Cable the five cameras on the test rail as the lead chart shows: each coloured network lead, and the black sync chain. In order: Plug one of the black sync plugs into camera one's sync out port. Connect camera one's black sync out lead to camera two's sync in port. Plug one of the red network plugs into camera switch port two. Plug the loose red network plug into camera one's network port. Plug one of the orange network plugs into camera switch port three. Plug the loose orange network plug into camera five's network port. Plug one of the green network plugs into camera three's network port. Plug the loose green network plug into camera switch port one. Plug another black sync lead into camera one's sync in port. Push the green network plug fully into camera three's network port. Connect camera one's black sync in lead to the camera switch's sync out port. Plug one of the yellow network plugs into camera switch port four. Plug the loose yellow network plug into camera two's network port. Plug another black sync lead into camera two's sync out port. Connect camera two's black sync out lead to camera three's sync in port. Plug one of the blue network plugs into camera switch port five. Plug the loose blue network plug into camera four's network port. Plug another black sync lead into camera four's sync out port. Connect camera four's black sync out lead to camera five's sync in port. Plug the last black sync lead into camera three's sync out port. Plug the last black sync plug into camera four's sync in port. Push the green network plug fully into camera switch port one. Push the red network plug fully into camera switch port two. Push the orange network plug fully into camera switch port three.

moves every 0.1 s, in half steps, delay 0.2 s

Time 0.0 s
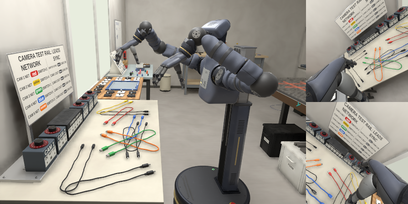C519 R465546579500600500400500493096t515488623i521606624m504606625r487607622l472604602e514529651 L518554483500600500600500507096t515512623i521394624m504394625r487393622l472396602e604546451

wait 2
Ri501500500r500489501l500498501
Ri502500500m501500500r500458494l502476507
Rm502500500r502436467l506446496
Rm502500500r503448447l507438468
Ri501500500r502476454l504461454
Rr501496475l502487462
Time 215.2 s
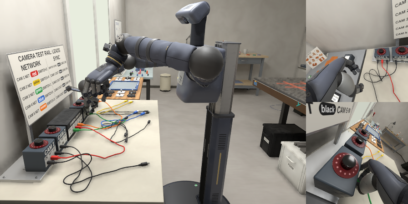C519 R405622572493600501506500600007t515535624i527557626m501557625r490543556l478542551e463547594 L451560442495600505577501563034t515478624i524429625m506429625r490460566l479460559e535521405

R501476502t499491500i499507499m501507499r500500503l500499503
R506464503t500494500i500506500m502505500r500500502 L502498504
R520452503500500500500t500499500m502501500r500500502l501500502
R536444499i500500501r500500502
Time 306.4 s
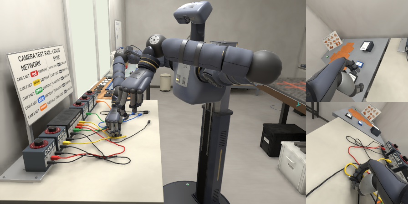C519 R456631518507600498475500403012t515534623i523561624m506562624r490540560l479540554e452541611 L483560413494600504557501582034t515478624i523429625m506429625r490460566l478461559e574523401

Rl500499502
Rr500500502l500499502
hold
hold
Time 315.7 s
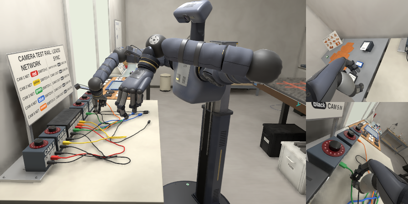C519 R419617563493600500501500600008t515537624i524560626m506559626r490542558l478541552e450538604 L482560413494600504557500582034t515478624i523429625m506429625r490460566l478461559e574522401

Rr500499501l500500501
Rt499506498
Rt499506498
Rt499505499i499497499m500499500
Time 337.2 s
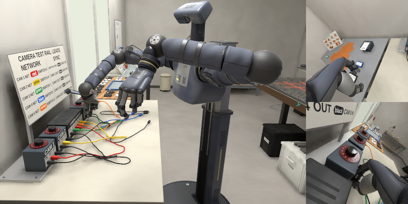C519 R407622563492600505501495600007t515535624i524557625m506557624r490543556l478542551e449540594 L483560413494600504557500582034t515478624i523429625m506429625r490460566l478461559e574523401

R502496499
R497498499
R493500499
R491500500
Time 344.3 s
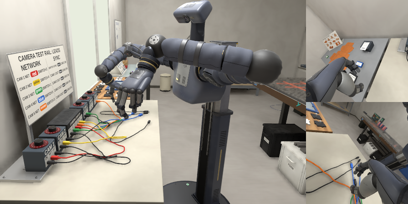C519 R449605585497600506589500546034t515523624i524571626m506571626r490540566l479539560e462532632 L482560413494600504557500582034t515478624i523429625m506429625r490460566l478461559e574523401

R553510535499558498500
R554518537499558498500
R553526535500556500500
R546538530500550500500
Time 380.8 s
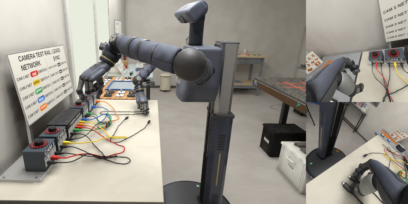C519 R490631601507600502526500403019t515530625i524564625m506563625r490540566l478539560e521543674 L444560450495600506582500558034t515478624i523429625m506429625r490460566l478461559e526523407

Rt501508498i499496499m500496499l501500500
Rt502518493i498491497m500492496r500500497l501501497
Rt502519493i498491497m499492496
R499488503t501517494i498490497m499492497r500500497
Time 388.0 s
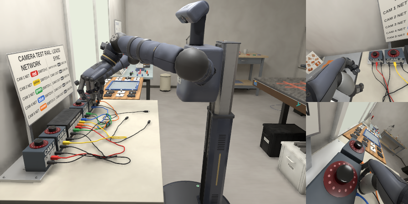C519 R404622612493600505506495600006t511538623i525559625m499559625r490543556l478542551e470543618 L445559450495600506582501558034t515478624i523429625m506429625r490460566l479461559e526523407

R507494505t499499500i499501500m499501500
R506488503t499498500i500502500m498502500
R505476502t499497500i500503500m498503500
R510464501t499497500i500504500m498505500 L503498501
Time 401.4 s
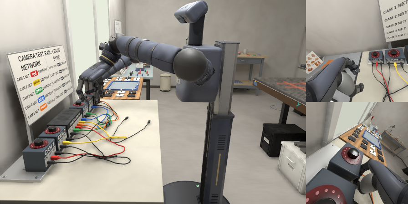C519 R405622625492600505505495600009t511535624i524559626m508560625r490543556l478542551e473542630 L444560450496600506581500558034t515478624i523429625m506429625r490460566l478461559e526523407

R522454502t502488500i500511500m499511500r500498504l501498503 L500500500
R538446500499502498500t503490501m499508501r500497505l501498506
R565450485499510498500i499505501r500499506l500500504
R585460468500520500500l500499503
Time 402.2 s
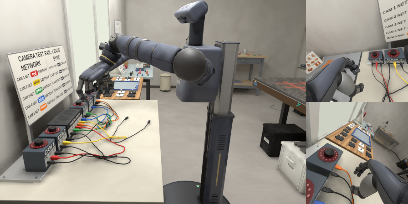C519 R423606620492600506518496598034t514522625i524571626m507571625r490541563l478540557e479530639 L444560450495600506582500558034t515478624i523429625m506429625r490460566l478461559e526523407

R573500442496546497500r500499501e489480476
R573498442497548499500e492474477
R573500442499550498500l501500501e491488480
R569500442499550498500e493500488
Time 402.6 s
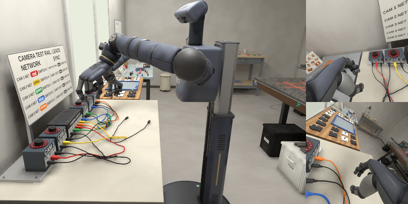C519 R440605607494600507548497588034t515522624i523571626m506571625r490541565l478539559e478528636 L444560450495600506582500558034t515478624i523429625m506429625r490460566l478461559e526523407

R570502444497550499500e495510496
R569502447497550499500e499506498
R569502447497550499500e500504500
R570502444497550499500e501510506
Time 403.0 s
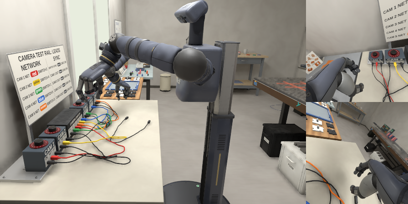C519 R455605595496600508576498565034t515522624i523571626m506571625r490540566l479539560e476527633 L444560450495600506582500558034t515478624i523429625m506429625r490460566l479461559e526522407

R571502441497550499500e501510506
R572506443497550499500e502516508
R572508443498548501500e502520508
R573512442498548501500
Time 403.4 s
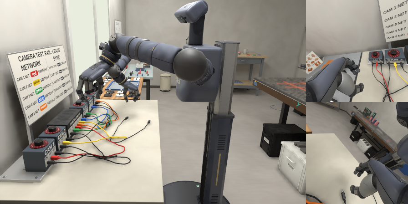C519 R470605583498600508594499534034t515522624i523571626m506571625r490540566l479539560e476528634 L444560450495600506582500558034t515478624i523429625m506429625r490460566l478461559e526523407

R575518441497546499500
R575526441497544499500
R566538446497538499500
R551548456498532501500
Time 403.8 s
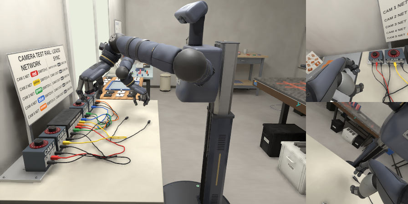C519 R486607571500600508600500500034t515522624i523571626m506571625r490540566l479539560e477531635 L444560450495600506582500558034t515478624i523429625m506429625r490460566l479461559e526523407

R530556475500520500500
R511556492499510498500
R501546497
R500532500
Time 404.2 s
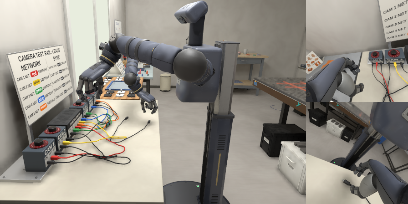C519 R497617563501600508597501478034t515522624i523571626m506571625r490540566l479539560e475537632 L444560450495600506582500558034t515478624i523429625m506429625r490460566l478461559e526523407

R500516500
hold
hold
R500512504498498501500t500505500i500495500m500496500
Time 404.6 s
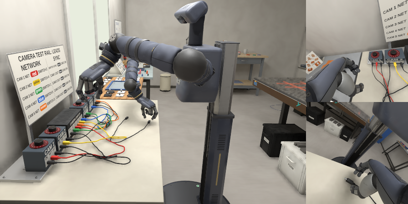C519 R497624563502600507597500476034t515522624i523571626m506571625r490540566l479539560e474542632 L444560450495600506582500558034t515478624i523429625m506429625r490460566l479461559e526523407

R498524508498496501500i500494500m500495500
R499530507t500505500
R499530503t500504499i500497499
R500522500t501511497i500494498m500495498r500501498l500500498
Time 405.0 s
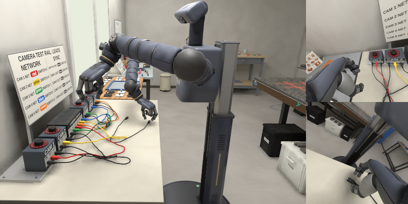C519 R497627563501600506597500477027t515526625i524567626m506568625r490540566l479539560e475543632 L444560450495600506582500558034t515478624i523429625m506429625r490460566l479461559e526523407

R500512500t500503500i500498500m500499500r500501500l500499500
R500504500t500506498i500496499m500497499r500500499l500500498
Rt501509498i499496499m500496499r500500497l500500497
Rt500495501i500503500m500502501r500500501l500500501
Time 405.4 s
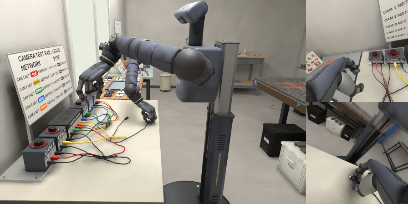C519 R497631564502600506598500478014t516534623i524562624m506563624r490541565l479539559e474546631 L444560450495600506582500558034t515478624i523429625m506429625r490460566l478461559e526523407

Ri500505501m500503502l500500502
Rt499491502m500504502r500500502l500500502
Rt499493502m500504503r500500501l500500501
Rt499502501i500496501m500498502
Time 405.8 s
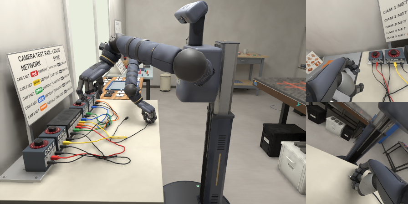C519 R497631564501600506598500478015t516533623i523563625m506562624r490540565l479539559e474546631 L444560450495600506582500558034t515478624i523429625m506429625r490460566l479461559e526523407

Rt500505500i500496500m500497501
Rt500507499i500494500m500495500
Rt500504499i500498499m500499499
Rt501516495i499492498m500493497r500500498l500500498
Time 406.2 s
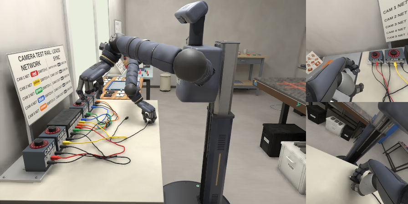C519 R497631564501600506598500478017t515531625i523563626m506562626r490540566l479539560e474546631 L444560450495600506582501558034t515478624i523429625m506429625r490460566l478461559e526523407

Rt503526489i498487495m499489494r500500497l501500497
R500498500t503528487i498485494m499486494
R500478500t503526488m499487494r500500497l501501497
R500452500500496500500t503525489r500500497
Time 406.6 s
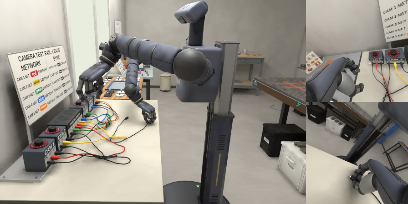C519 R497631564501600506598500478008t515537624i523559625m506559624r490540564l479539558e474546631 L444560450495600506582500558034t515478624i523429625m506429625r490460566l479461559e526523407

R498428501500484500500t503524490i497487495l500500498
R495416503502472499500t503522491i497488496m500488495r499500497l500500498
R478416505502462499500t502520492i498489496m500490495l500500498
R457422509500456500500t502519493i499489496m500491496r500501497l500501498e493448474
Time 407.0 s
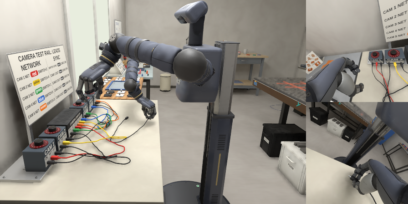C519 R496622564501600506598500483007t515537623i524559625m506558624r491540561l479540555e475541632 L444560450495600506582500558034t515478624i523429625m506429625r490460566l478461559e526523407

R441432513500452500500t502517493i499490496l500501498
R436444516502450499500t502516494i498491497m499492496r500501498l500501498
R430460517503450501500t502515494i498492497
R425474518501448502500m499493497r499501499l500501499
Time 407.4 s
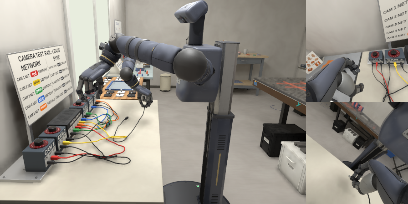C519 R488605566499600506599500514007t515536624i524559625m507558625r490541558l479541553e473530628 L444560450495600506582501558034t515478624i523429625m506429625r490460566l479461559e526522407

R422484519501448502500t502516494
R421492522503448501500t502518494m500492497r500501499e493486470
R420498520503446501500t502519493i498491497m500491496r500502499e494474464
R420500520501446502500t502520492i498490496m499490495e497470470
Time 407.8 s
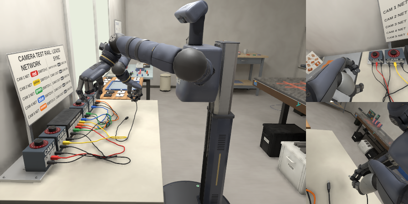C519 R472598569496600505587501550007t515536624i523559625m506558625r490542557l478542551e472526622 L444560450495600506582500558034t515478624i523429625m506429625r490460566l478461559e526523407

R420502520501446502500e499468469
R418508521501448502500t502518493e499476473
R418516521501448502500m500491496e497494481
R418524521501448502500
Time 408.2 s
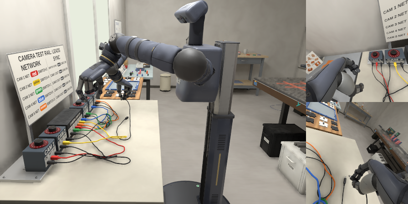C519 R455598574495600504561500579007t515537624i523559625m506558624r490543556l478542551e471521616 L444560450495600506582501558034t515478624i523429625m506429625r490460566l478461559e526523407

R420536520501450502500
R425548520499454503500
R434556517499458503500e492536498
R443558512501466502500e492544498
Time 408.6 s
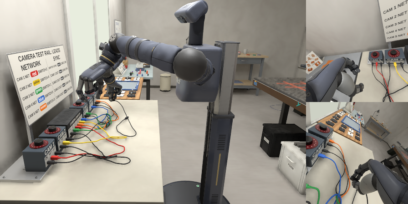C519 R438603578494600502527500596007t515536624i523559625m507558625r490543556l478542551e470521613 L444560450495600506582501558034t515478624i523429625m506429625r490460566l478461559e526522407

R449550507501478502500e492540489
R456540503499488503500
R464524501499494503500
R476510502e496518493
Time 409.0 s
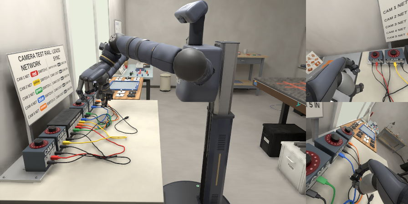C519 R425614580494600500504500600007t515536624i523559625m507558625r490543556l478542551e469529612 L444560450495600506582501558034t515478624i523429625m506429625r490460566l479461559e526523407

R487502500e498510496
Re499504498
hold
hold
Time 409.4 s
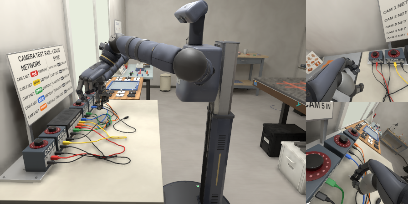C519 R420617580493600500501500600007t515536624i523559625m507558625r490543556l478542551e468533610 L444560450495600506582501558034t515478624i523429625m506429625r490460566l479461559e526523407

R482516501504498500500e495522482
R464530501509496500500e492550473
R459530499507498501500e495548469
R462520502e496528471
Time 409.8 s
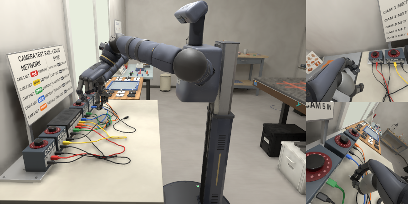C519 R418618581492600501500499600007t515536624i523559625m507558625r490543556l478542551e468535608 L444560450495600506582501558034t515478624i523429625m506429625r490460566l478461559e526523407

R470510503i499491497e497518477
R478502501e498512483
R482500501e498512488
R487502500
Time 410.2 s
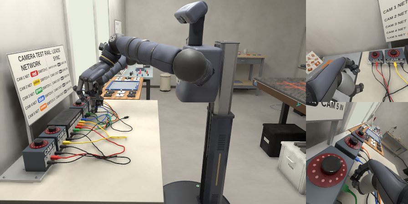C519 R410623581493600504500496600007t515536624i523559625m507558625r490543556l478542551e467542603 L444560450495600506582500558034t515478624i523429625m506429625r490460566l478461559e526523407

R489502501
R491500500t501517494
hold
hold
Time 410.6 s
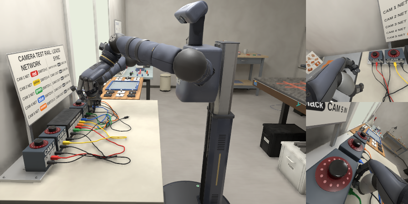C519 R407623581493600504500496600007t515537624i524559625m507558625r490543556l478542551e467544600 L444560450495600506582500558034t515478624i523429625m506429625r490460566l478461559e526523407

R496500500
hold
Rt504521492i499491497m499489495
R493500499t506532485i497485494m499484492r500499500
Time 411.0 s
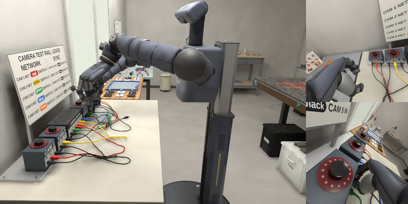C519 R406623581492600504500496600007t514536624i523558625m507558625r490543556l478542551e467544600 L444560450495600506582501558034t515478624i523429625m506429625r490460566l479461559e526523407

R487500498t506535482i497483493m498482490
R485500497t506535482
R485500497500502500500i497482493m495481490r500501500
R482500496t508535482i497483493
